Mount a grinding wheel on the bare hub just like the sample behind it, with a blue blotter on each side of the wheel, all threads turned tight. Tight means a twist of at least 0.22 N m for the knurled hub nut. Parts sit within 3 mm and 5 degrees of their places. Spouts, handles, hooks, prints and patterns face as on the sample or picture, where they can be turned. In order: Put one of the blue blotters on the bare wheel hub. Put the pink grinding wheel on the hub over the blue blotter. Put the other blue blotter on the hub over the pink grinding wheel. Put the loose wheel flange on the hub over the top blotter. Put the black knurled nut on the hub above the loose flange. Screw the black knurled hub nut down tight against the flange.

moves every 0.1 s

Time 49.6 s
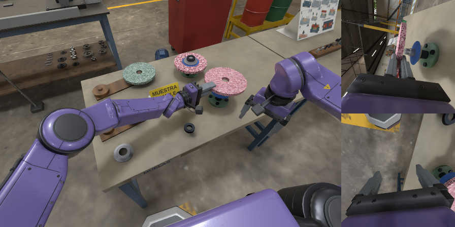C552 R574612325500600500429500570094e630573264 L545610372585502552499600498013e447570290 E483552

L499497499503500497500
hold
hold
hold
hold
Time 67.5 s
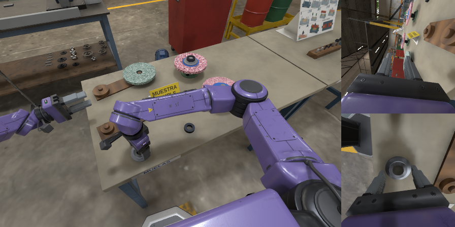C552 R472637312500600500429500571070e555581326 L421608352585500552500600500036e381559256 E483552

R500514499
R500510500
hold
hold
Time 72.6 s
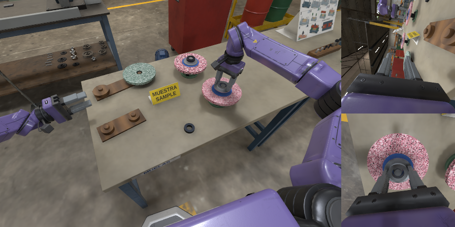C552 R559619381500600500431500572052e604568311 L421609352585500552500600500036e381559256 E483552

R500512499
hold
hold
R500500500
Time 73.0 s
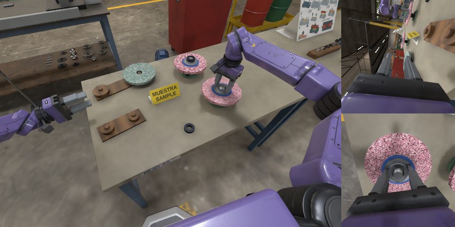C552 R559622381500600500431500572052e604569311 L421609352585500552500600500036e381559256 E483552

hold
hold
R500501500500500500517
hold
hold
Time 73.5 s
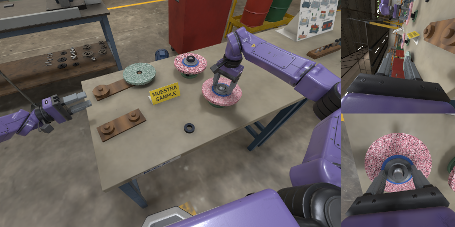C552 R559622382500600500431500572069e604569311 L421609352585500552500600500036e381559256 E483552

hold
R500495500
R500485499
R494479493
R484480482
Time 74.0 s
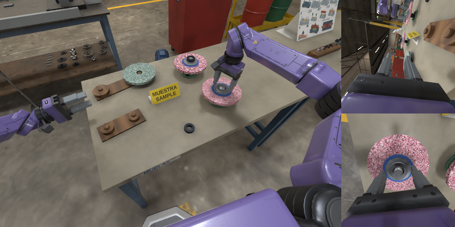C552 R558618380500600500431500572069e604568310 L421609352585500552500600500036e381559256 E483552

R473491471
R465505461e506506495
R460516456499500500496e504509497
R457520453e502511499
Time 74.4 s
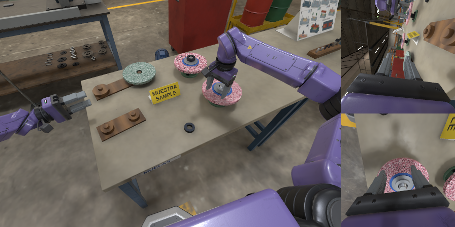C552 R547618368501600500431500572065e606567309 L421608352585500552500600500036e381559256 E483552

R456518452e500509501
R455514450
R454511450
R454508449
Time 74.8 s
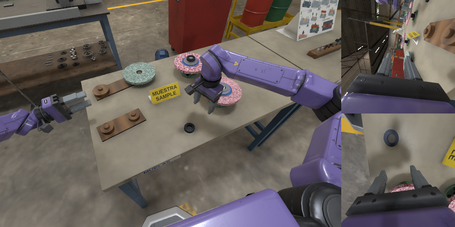C552 R533624352501600500431500572065e606570310 L421608352585500552500600500036e381559256 E483552

R457511454
R465520461
R475528472
R486531484
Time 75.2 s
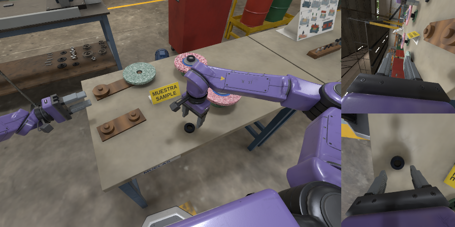C552 R522630340501600500431501572065e602572313 L421608352585500552500600500036e381559256 E483552

R494525492
R498515498
hold
hold
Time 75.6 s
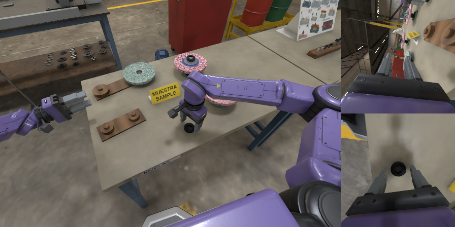C552 R521635339500600500431500572065e600574314 L421608352585500552500600500036e381559256 E483552

hold
R500506500e501507499
R501512500
R501517500
R500517501
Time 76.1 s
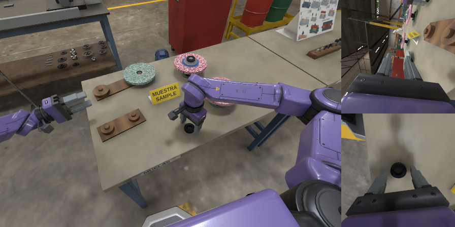C552 R521639339500600500431501572065e600577314 L421609352585500552500600500036e381559256 E483552

R500512500
hold
hold
hold
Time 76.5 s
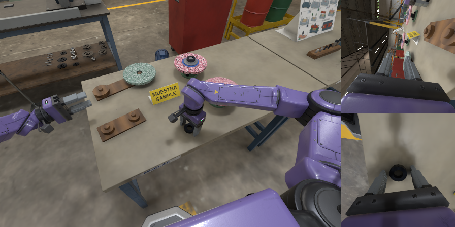C552 R521642339500600500431500572065e600578314 L421609352585500552500600500036e381559256 E483552

R500500500501500500460
R500500500501500500460
R500500500500500500460
R500500500500500500490
R500500500500500500490
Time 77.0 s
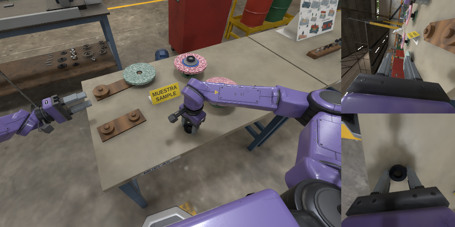C552 R521642339500600500431500572046e600578314 L421609352585500552500600500036e381559256 E483552

R500500500500500500490
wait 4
R501489501500498500500
R503476503500496500500
R505459506500493501500
R507446508500491500500
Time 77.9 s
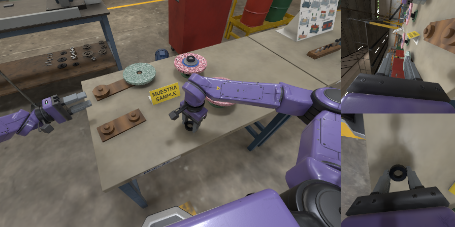C552 R522636340500600500428500570046e601576313 L421609352585500552500600500036e381559256 E483552

R510440511500489500500
R514439515500488500500
R523449524500487500500
R533462535500487500500e508487492
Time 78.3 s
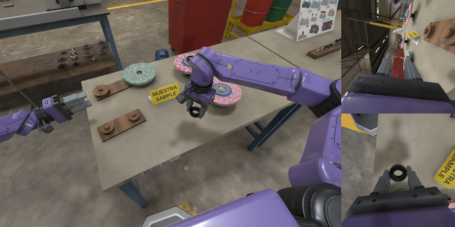C552 R526617345500600500420500560046e603567312 L421609352585500552500600500036e381559256 E483552

R541478544500487500500
R546491550500487500500
R549499553500488500500
R549504553500488499500
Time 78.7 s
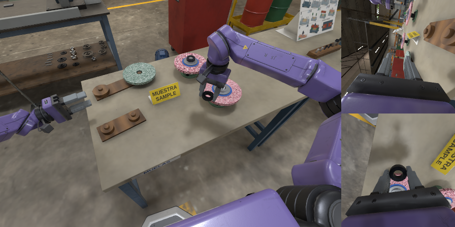C552 R540611360499600500412499547046e606565309 L421608352585500552500600500036e381559256 E483552

R549506552501488499500
R547507550501488499500
R540506543501490499500
R530505533501492499500
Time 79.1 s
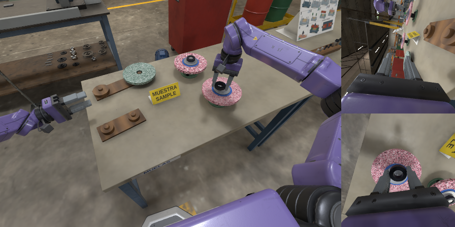C552 R555613376499600499407500536046e605564309 L421608352585500552500600500036e381559256 E483552

R518503520
hold
hold
hold
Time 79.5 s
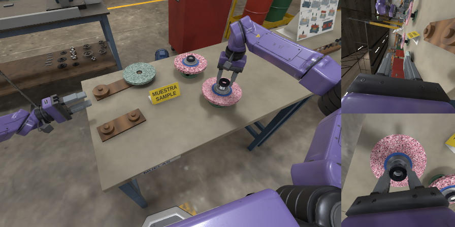C552 R559614381500600500405500532046e604564310 L421608352585500552500600500036e381559256 E483552

hold
R500504500
R499509500
R499512500
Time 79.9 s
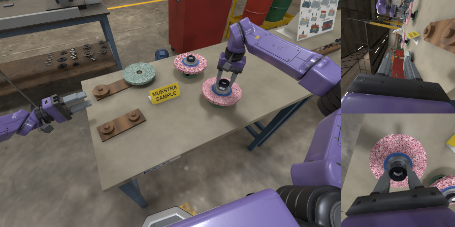C552 R559616381500600500405500532046e604565310 L421608352585500552500600500036e381559256 E483552

R500512500
R500508500
R500504500500500501500
hold
hold
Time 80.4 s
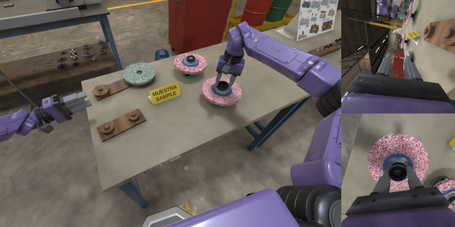C552 R559618382500600500405500532046e604566311 L421608352585500552500600501036e381559256 E483552

hold
R500502500500522501500e501506500
R500502500500544501500
R500502500500562501500
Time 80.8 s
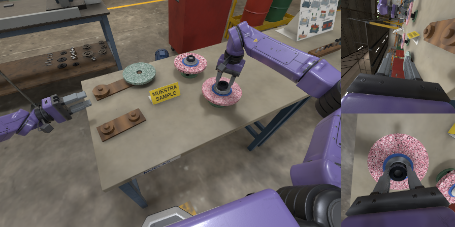C552 R559618382500600500417500556046e604566311 L421608352585500552500600500036e381559256 E483552

R500501500500568501500
R500501500500570501500
R500501500500571501500e501508500
R500501501500571500500
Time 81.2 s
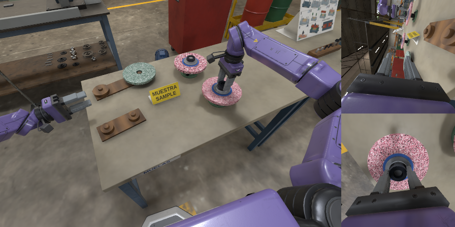C552 R559618381500600500480500598046e604568311 L421608352585500552500600501036e381559256 E483552

R499501501500571500500
R499501501500571500500
R499501501500571500500
R500501501500571500500
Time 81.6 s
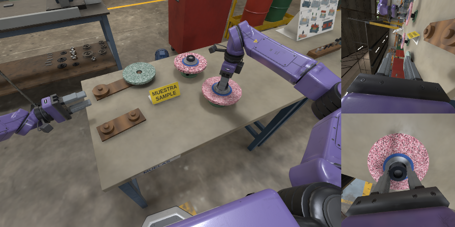C552 R559618382500600500556500583046e604569311 L421608352585500552500600501036e380559256 E483552

R500501501500571500500e500508501
R500501501500571500500
R500501501500571500500
R500501501500570500500
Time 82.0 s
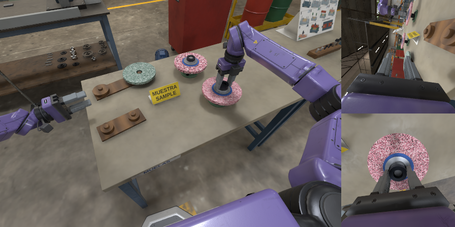C552 R559618381500600500598500518046e604572311 L421608352585500552500600501036e381559256 E483552

R500501501500570500500
R500501501500571500500e499509501 Le500499500
R500501501500571500500
R500501501500571500500
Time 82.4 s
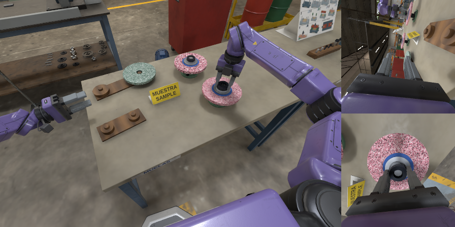C552 R559618381500600500582500442046e604574311 L421608352585500552500600501036e381559256 E483552

R500501501500571500500
R500501501500571500500
R500501501500570500500e498509501
R500501501500570500500
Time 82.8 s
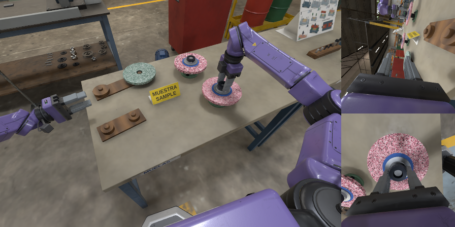C552 R559618381500600500516500401046e604577311 L421608352585500552500600501036e381559256 E483552

R500501501500570500500
R500501501500571500500
R500500501500571500500
R500500501500571500500e497513500
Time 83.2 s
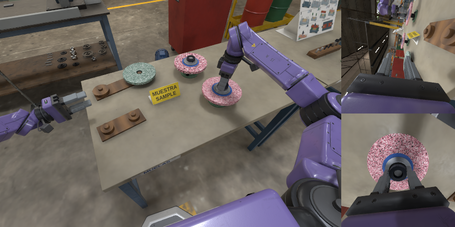C552 R559618382500600500441500419046e603579312 L421608352585500552500600500036e381559256 E483552

R500500500500566500500
R500500500500548500500
R500500500500527500500
hold
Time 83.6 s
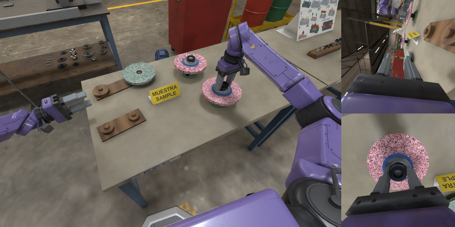C552 R559618382500600500409500459046e602582312 L421608352585500552500600500036e381559256 E483552

hold
hold
hold
R500502500500496500511
R500503500500489500500
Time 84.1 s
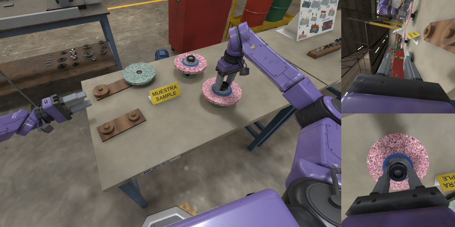C552 R559619382500600500409500458057e602582312 L421608352585500552500600500036e381559256 E483552

R500503500500470500500
R500502500500450500500
R500500500500435500500
R500500500500428500500
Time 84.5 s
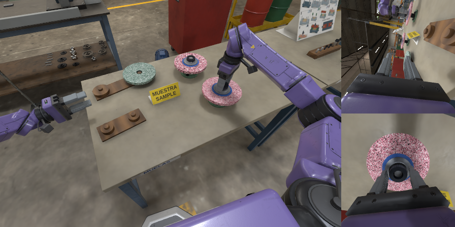C552 R559619382500600500444500417057e603581312 L421608352585500552500600500036e381559256 E483552

R500500500500427500500
R500500500500426500500
R500500500500426500500
R500499500500426500500e500494501
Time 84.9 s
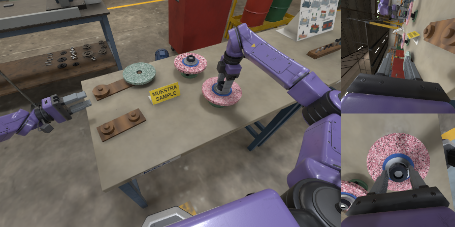C552 R559619382500600500523500403057e603577311 L421608352585500552500600500036e381559256 E483552

R500499500500426500500
R500500500500426500500
R500500500500426500500
R500500500500426500500
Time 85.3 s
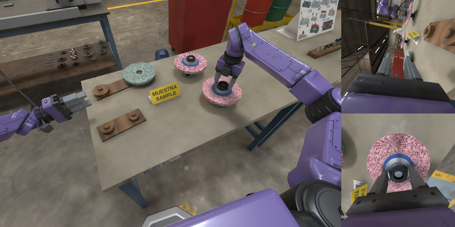C552 R559619382500600500588500452057e604575311 L421608352585500552500600500036e381559256 E483552

R500499500500426500500
R500499500500426500500
R500500500500426500500e501496500
R500500499500426500500
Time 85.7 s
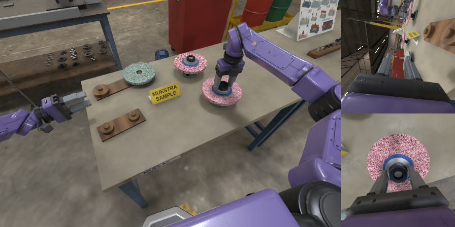C552 R559619382500600500594500533057e604572311 L421608352585500552500600500036e381559256 E483552

R501500500500426500500
R501500500500426500500
R500500500500426500500
R500499500500426500500
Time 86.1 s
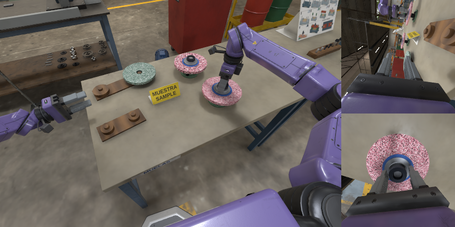C552 R559619382500600500539500592057e604570311 L421608352585500552500600500036e381559256 E483552

R500499500500426500500
R500500500500426500500e500496500
R500500500500426500500
R500500499499430500500
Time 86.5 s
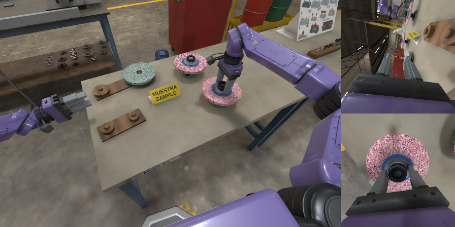C552 R559619382500600501458499591057e604569311 L421608352585500552500600500036e381559256 E483552

R500500499499449500500
R500500500
R500500500500489500500
hold
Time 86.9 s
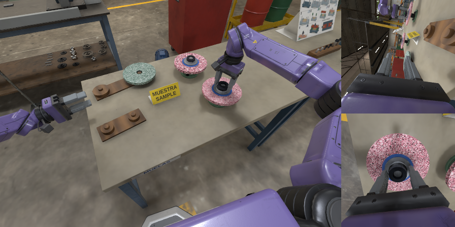C552 R559619382500600500429500571057e604567311 L421608352585500552500600500036e381559256 E483552

hold
hold
R500499500500504500460
R500499500500512500460
R500500500500531500460
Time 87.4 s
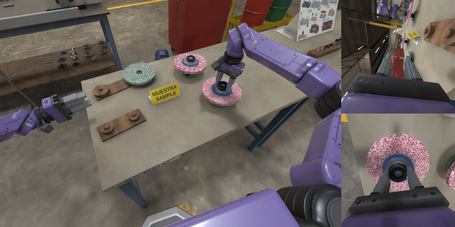C552 R559619381500600500432500573045e604567311 L421608352585500552500600500036e381559256 E483552

R500500501500550500490
R500500501500565500490e500509501
R500500501500572500490
R500500501500574500500
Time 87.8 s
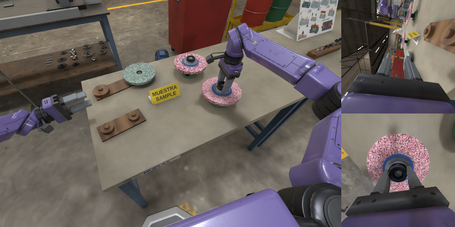C552 R559620382500600500488500599045e604570311 L421608352585500552500600501036e380559256 E483552

R500499501500574500500
R500499501500574500500
R500499501500574500500
R500499501500574500500
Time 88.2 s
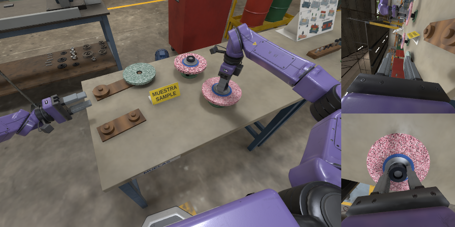C552 R559620381500600500565500576045e604571311 L421609352585500552500600501036e381559256 E483552

R500499501500575500500e499508501 Le500500499
R500499501500575500500
R500499501500575500500
R500499501500574500500
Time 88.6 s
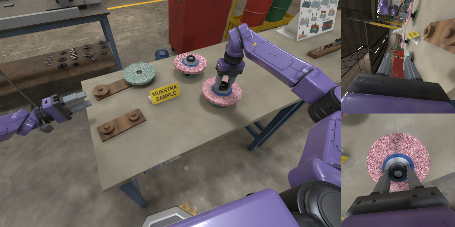C552 R559619381500600500600500502045e604573311 L421608352585500552500600500036e381559256 E483552

R500499501500574500500
R500499501500574500500
R500499501500574500500e498509501
R500499501500574500500
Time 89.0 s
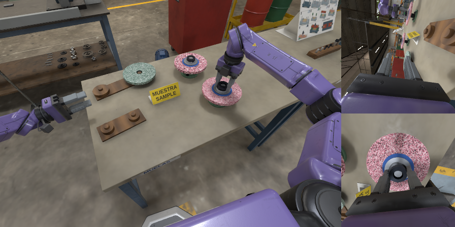C552 R559620381500600500569500427045e604575311 L421608352585500552500600500036e381559256 E483552

R500499501500575500500
R500499501500575500500
R500499501500575500500
R500499501500574500500e496511502
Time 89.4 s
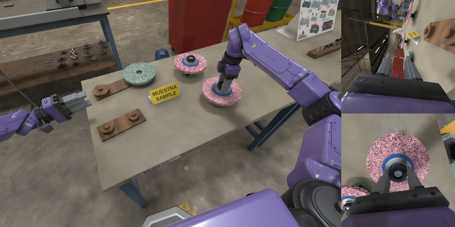C552 R559619381500600500492500400045e604578311 L421608352585500552500600500036e381559256 E483552

R500499501500574500500
R500499501500574500500
R500499501500571500500
R500499500500551500500
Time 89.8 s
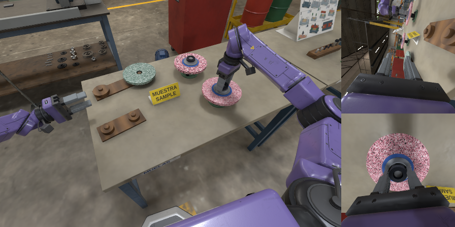C552 R559620381500600500421500439045e603582311 L421608352585500552500600500036e381559256 E483552

R500499500500529500500
hold
hold
hold
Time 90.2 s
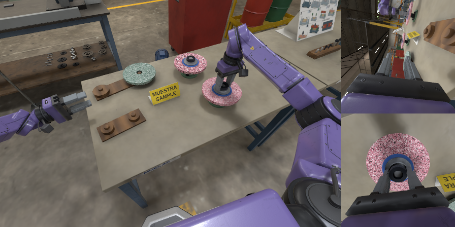C552 R559620381500600500408500460045e602583311 L421609352585500552500600500036e381559256 E483552

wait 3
R500498500
hold
hold
R500498500500496500511
R499498500500489500500
R499498500500469500500
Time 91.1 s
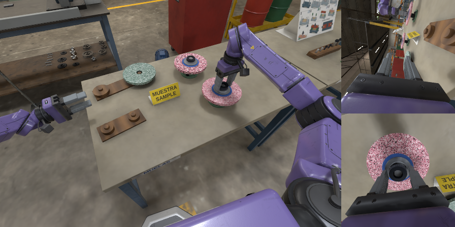C552 R559619382500600500411500454056e602582312 L421609352585500552500600500036e381559256 E483552

R500500500500450500500
R500500500500435500500
R500500500500429500500
R500500499500427500500e501493501
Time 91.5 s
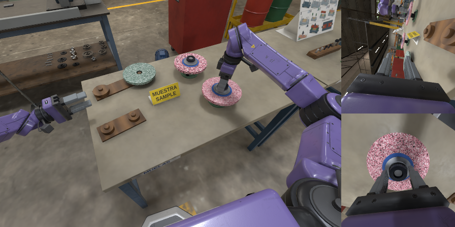C552 R559619382500600500462500408056e603580311 L421609352585500552500600500036e381559256 E483552

R500500499500426500500
R501500500500426500500
R500500500500426500500
R500500500500426500500
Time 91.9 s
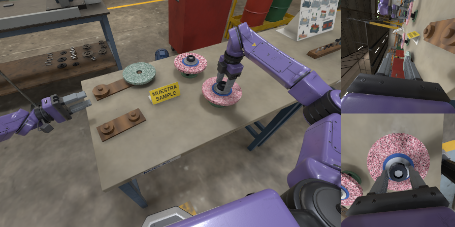C552 R559619381500600500543500410056e604577311 L421608352585500552500600500036e381559256 E483552

R500500500500426500500
R500499500500426500500
R500499500500426500500e500495499
R500500500500426500500
